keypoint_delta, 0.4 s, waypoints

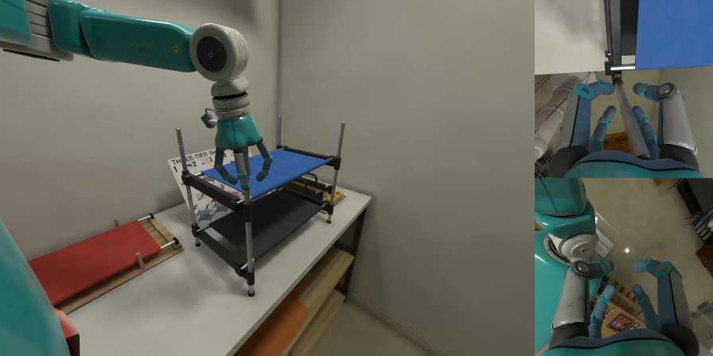R 117 -273 -416, 13 98 -14, -68 -1 -73, 40, tips 0 -27 123, 27 0 123, 0 27 123, -27 0 123. L -42 157 372, 12 98 15, -5 -15 99, 38, tips 0 26 123, 25 0 123, 0 -25 123, -25 0 123. Base. Head 43 23. Camera 498, 0 39 92, 100 0 0

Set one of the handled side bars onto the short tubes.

R500500500503500503497500496i500500500m500500500r500500500 L501416501500500504501501495t500501500i502500500m500498500r498500500 B500500500 E499500
